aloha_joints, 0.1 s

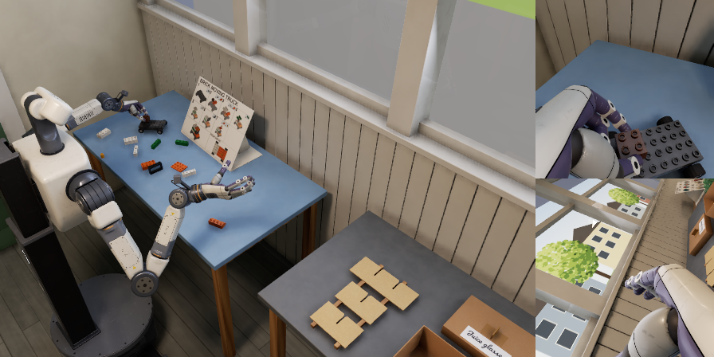R joints 1 28 22 137 -26 -52 141, 480 -470 367, 93 -1 36, -2 -100 1, 96, tips 15 -12 123, 21 106 124, 4 106 125, -13 107 122, -28 104 102. L joints 20 58 -10 87 55 -49 57, 631 481 66, 39 -47 -80, -77 -64 1, 14, tips 16 -27 124, 17 -66 125, 7 -45 63, -10 -42 56, -22 -42 51. Torso joints 579. Base. Camera -291 -1488 1410, 51 57 -65, 74 -67 -2
[0.342, 1.013, -0.182, 1.513, 0.961, -0.853, 0.994, 0.15, 0.016, -0.027, 0.124, 0.017, -0.066, 0.125, 0.007, -0.045, 0.063, -0.010, -0.042, 0.056, -0.022, -0.042, 0.051, 0.022, 0.483, 0.378, 2.391, -0.460, -0.915, 2.452, 1.00, 0.015, -0.012, 0.123, 0.021, 0.106, 0.124, 0.004, 0.106, 0.125, -0.013, 0.107, 0.122, -0.028, 0.104, 0.102, 0.579, 0.000, 0.000, 0.000]

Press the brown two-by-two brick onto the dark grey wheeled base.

[0.324, 1.005, -0.178, 1.536, 0.896, -0.861, 1.061, 0.00, 0.022, -0.060, 0.110, 0.021, -0.035, 0.111, 0.007, -0.044, 0.063, -0.011, -0.043, 0.056, -0.021, -0.041, 0.051, 0.022, 0.483, 0.379, 2.391, -0.460, -0.915, 2.452, 1.00, 0.015, -0.012, 0.123, 0.021, 0.106, 0.124, 0.004, 0.106, 0.125, -0.013, 0.107, 0.122, -0.028, 0.104, 0.102, 0.579, 0.000, 0.000, 0.000]
